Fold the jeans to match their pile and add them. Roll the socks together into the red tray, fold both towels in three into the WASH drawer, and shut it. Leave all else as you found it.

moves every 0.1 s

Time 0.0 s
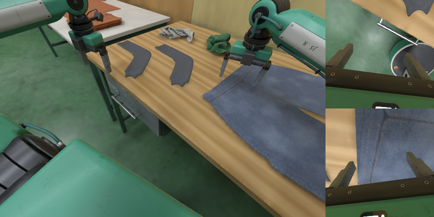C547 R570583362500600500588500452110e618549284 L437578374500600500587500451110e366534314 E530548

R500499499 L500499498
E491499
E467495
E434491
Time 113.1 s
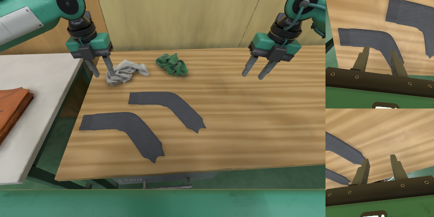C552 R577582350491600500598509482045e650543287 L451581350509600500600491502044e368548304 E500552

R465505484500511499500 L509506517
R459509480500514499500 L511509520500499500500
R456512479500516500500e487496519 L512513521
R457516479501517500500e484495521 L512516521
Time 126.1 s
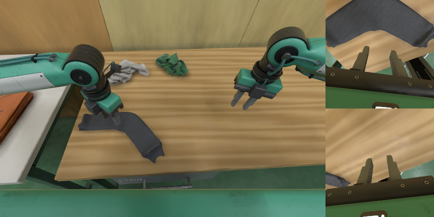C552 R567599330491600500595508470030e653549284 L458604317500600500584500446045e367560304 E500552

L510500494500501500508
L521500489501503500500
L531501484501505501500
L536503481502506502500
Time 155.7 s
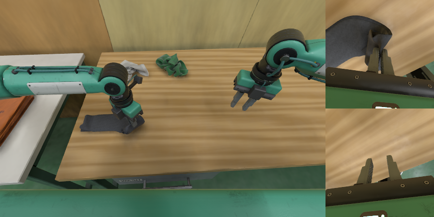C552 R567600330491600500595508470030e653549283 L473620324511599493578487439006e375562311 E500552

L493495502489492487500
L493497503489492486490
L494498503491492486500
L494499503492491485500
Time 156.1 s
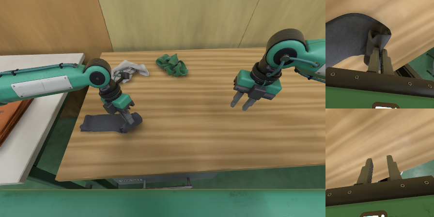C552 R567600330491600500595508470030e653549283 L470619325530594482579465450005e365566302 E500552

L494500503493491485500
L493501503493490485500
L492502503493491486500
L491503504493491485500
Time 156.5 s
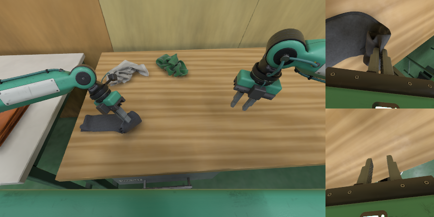C552 R567600330491600500595508470030e653549283 L468619326551583478575444465005e358571291 E500552

L491504505494490485500
L490507505495490485500
L488511506496490486500
L488514506496491488500
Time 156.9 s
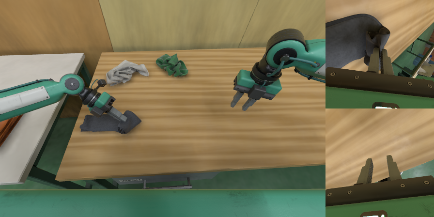C552 R567600330491600500595508470030e653549284 L463623329573566481564425482005e352576280 E500552

L489514505497492491500e493506485
L492511504498494493500e496504491
L495506502
hold
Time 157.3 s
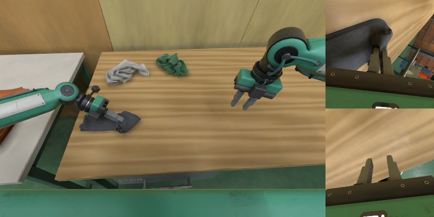C552 R567599330491600500595508470030e653549284 L459627332581557485556418490005e350577275 E500552

hold
hold
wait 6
L502496499500500499517
L504494499
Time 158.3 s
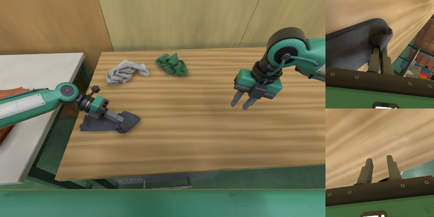C552 R567599330491600500595508470030e653549284 L460626331581557485556418490007e350577275 E500552

L504495498
hold
L500499499
hold
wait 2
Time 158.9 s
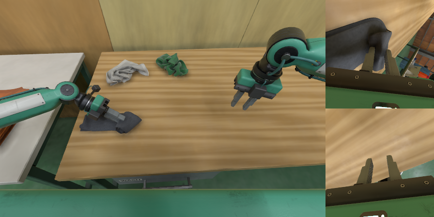C552 R567599330491600500595508470030e653549284 L460625331581557485556418490022e350577276 E500552

L488495501501500502500
L477491503501500505500
L478485504502500510500
L488482502503500515500
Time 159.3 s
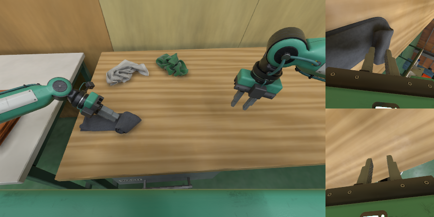C552 R567599330491600500595508470030e653549284 L454622332576563486562422489022e349573273 E500552

L496481500503500518500
L500482499503500519500
L501484499504500519500
L501488499504501518500e510486522
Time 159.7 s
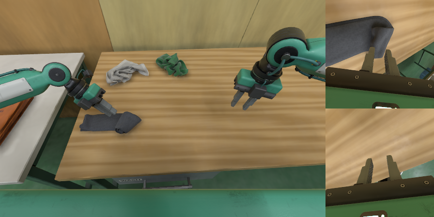C552 R567599330491600500595508470030e653549284 L453615333560580489578439486022e350567278 E500552

L502492499504501518500e513487525
L504494499504502519500e515489528
L506495498504502519500e519489531
L507495498504502518500
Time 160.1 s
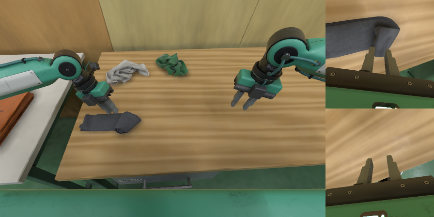C552 R567599330491600500595508470030e653549284 L454613333536593493591464481022e356562289 E500552

L508495498504503518500
L510496498504503518500
L512496498505502519500
L513496498505502518500
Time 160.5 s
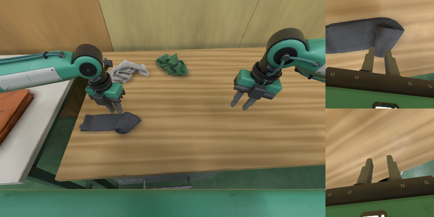C552 R567600330491600500595508470030e653549284 L458611332506600499597493477022e366557303 E500552

L513497497504502517500
L512497497504502515500
L510498497503502512500e529489522
L508498498502501509500
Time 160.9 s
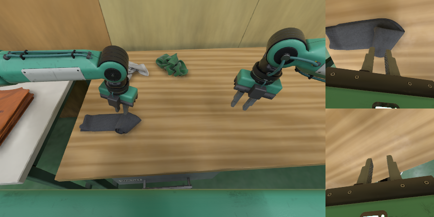C552 R567599330491600500595508470030e652549283 L463610331485599505595516474022e379552315 E500552

L504499499501500505500
hold
hold
hold
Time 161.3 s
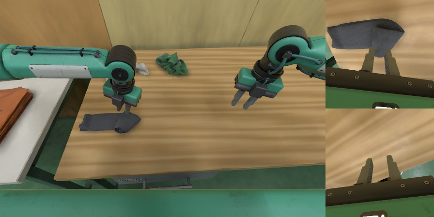C552 R567598330491600500595508470030e652549283 L464609331480598506594521474022e383550317 E500552

hold
hold
Re500496501 L502504498500503500522
L505510497500506500500
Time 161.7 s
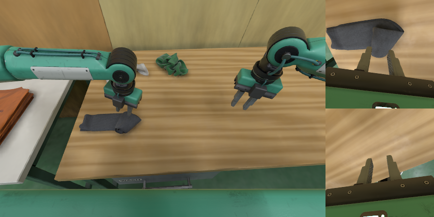C552 R567600330491600500595508470030e653550283 L465612331480598506594521472043e383552317 E500552

L507516497500509500500
L507519497500510500500
L506520497500511500500
L505520497500512499500
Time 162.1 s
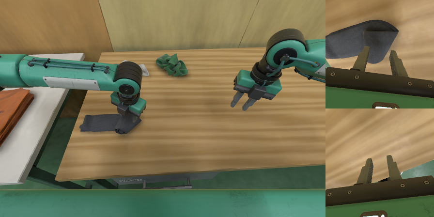C552 R567600330491600500595508470030e652549283 L468620330481598509588521458044e386556319 E500552

L504521498500512499500
L502522498500511500500
L501520499
L500517499500502500500
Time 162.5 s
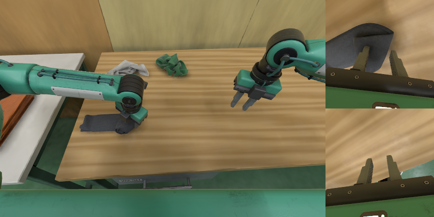C552 R567600330491600500595508470030e653549283 L469629330482598511583520448044e387561320 E500552

L499514499
L499510499
L499505499
hold
L499502500
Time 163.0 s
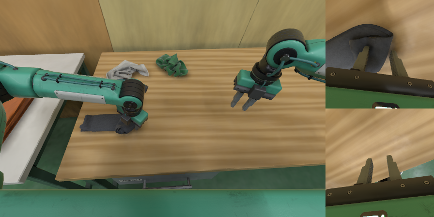C552 R567600330491600500595508470030e652549284 L469632330482598511583521447044e387563320 E500552

hold
hold
L496501501503500504484
L493501503506500508500e512494507
L495501503505500507500
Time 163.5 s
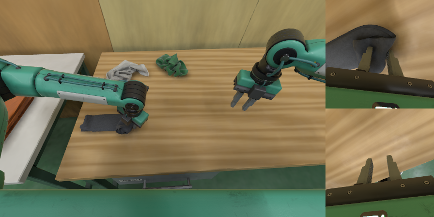C552 R567600330491600500595508470030e653549284 L468632331476596515581528449029e389562322 E500552

hold
L498501500500500500497
hold
hold
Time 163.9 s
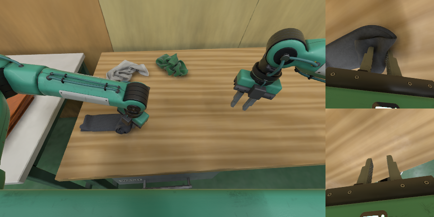C552 R567600330491600500595508470030e652549284 L467632331474595516580531449026e390561322 E500552

hold
L497501501504500505490
L496501502508500511490
L496501501509500514491e531487515
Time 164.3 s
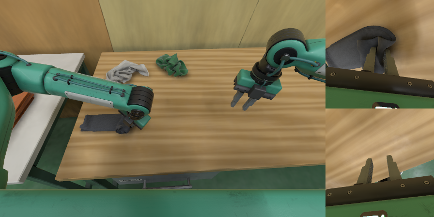C552 R567600330491600500595508470030e653549284 L466632332464591523576542451018e394560324 E500552

L495500502508500513491e530481514
L496500502506500508492e520486508
L497500500503500503495
hold
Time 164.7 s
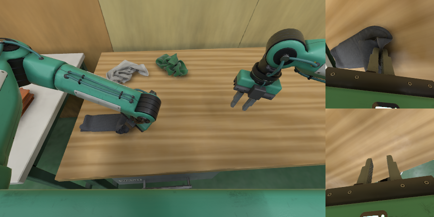C552 R567600330491600500595508470030e652549284 L465632332456585529571553454007e403555328 E500552

hold
hold
hold
L497495500497498497500
L496490500495497492500
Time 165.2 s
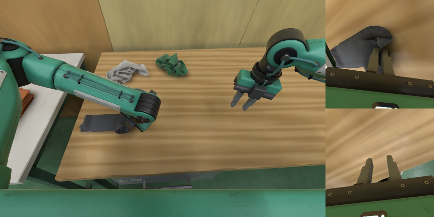C552 R567600330491600500595508470030e652549283 L465631332456586527572551454007e402554328 E500552

L494485500494495488500
L494482500493495486500
L494483501492495485500
L494486500492494485500
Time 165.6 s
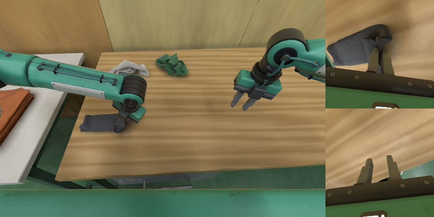C552 R567600330491600500595508470030e653549283 L464626333470594517582535455006e388553321 E500552

L494489500493493485500
L494491501495492485500
L493492501495492485500
L493493500495491485500
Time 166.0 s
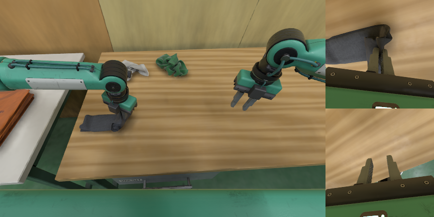C552 R567600330491600500595508470030e653549283 L461621333492600505592509463006e375554311 E500552

L493494500495491485500
L494494500495492485500e475504477
L494494500495492485500
L493495500496492485500
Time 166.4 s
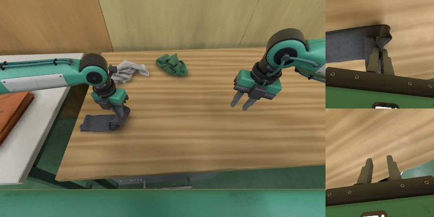C552 R567600330491600500595508470030e653549283 L458618334514599498596486475006e364557301 E500552

L493496500495491485500
L493496499495491484500
L493498499497491485500
L493499499499490486500
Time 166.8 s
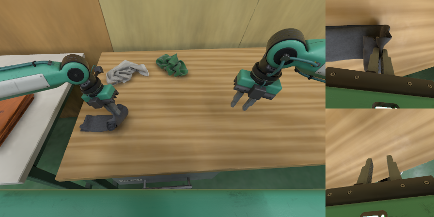C552 R567600330491600500595508470030e653549283 L456617334536593496593464488006e356560289 E500552

L493500499500489486500
L493500500501489486500
L492501500501489485500
L492502500500490486500
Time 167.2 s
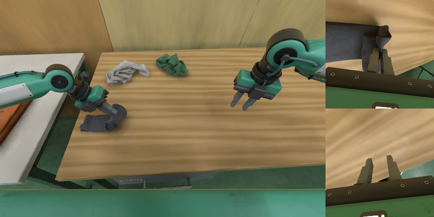C552 R567600330491600500595508470030e653549284 L453617334552585502585448501006e349563276 E500552

L491502500500490486500
L491503501501489486500
L489506501502488486500
L487508501502488487500
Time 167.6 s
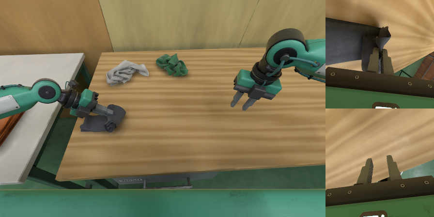C552 R567600330491600500595508470030e653549284 L449619335569571514570430514006e344565264 E500552

L486512500503489488500
L487514500503490490500
L489514500502492492500
L491511500502493494500
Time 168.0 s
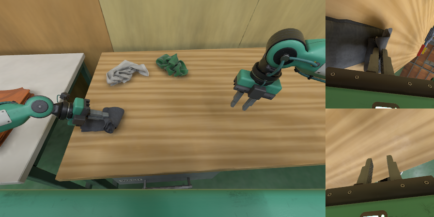C552 R567600330491600500595508470030e653549284 L443625335576560527556420520006e342565254 E500552

L495506500
L498501499
hold
hold
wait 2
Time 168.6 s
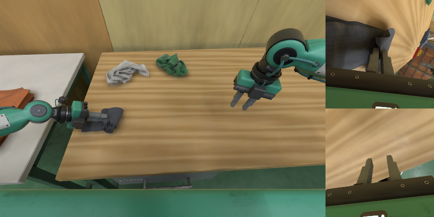C552 R567600330491600500595508470030e653549284 L442626336576557530553418521006e341565253 E500552

L495501499500504500500
L490502499500509500500
L487502498500511500500
L488501499500510500500
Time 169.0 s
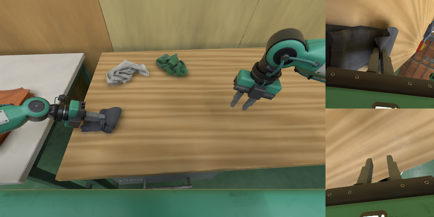C552 R567600330491600500595508470030e653549284 L439627335578557524555418517006e342566253 E500552

L492501499500506500500
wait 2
L501499499500500500500
hold
L500499499
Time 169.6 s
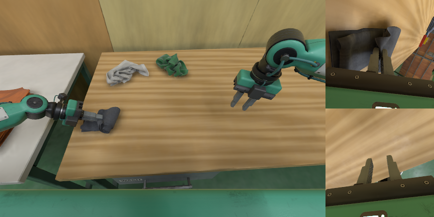C552 R567600330491600500595508470030e653549284 L437628335580557518556418513006e342566253 E500552

L500499499500500500517
L502497499
L504494500
L504494500500500500497
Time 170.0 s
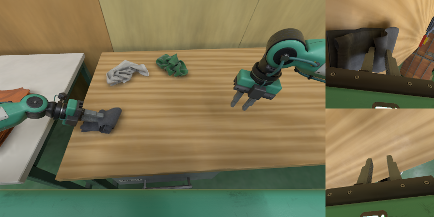C552 R567600330491600500595508470030e653549284 L437627335580557518556418513023e342566253 E500552

L502496499500500500490
hold
L500499499500500500509
hold
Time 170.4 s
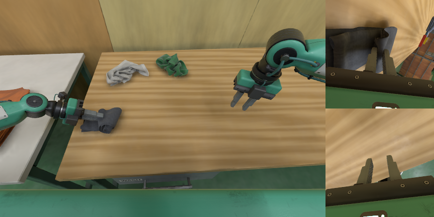C552 R567600330491600500595508470030e653549284 L438626335580557518556418513013e342566253 E500552

hold
hold
L489496497500500502500
L479491495500500504500
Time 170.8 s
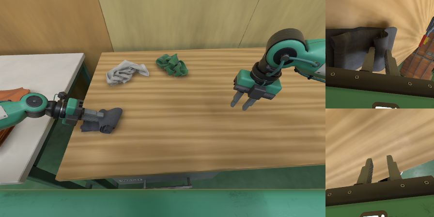C552 R567600330491600500595508470030e653549284 L436626335579558518557419513022e341565252 E500552

L479486494498500508500
L487483496497501513500
L495482499496501516500
L499483500496500517500
